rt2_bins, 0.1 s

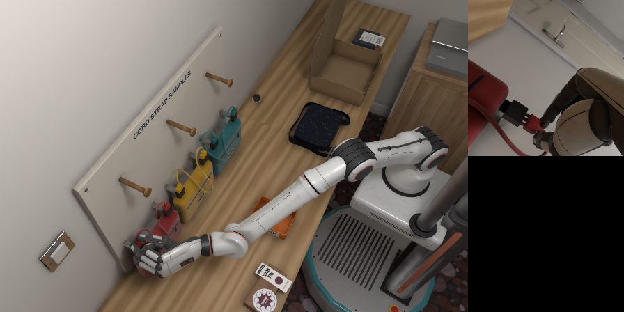R 633 784 254, 99 12 0, -12 99 0, 0, tips 21 50 177, 23 79 179, 9 62 106, -14 57 94, -31 55 85. Camera 114 1022 1368, 34 -48 -81, -82 -57 0

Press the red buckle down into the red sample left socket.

0 128 127 125 128 128 128 255 129 138 124 130 118 124 128 127 125 128 128 126 128 128 126
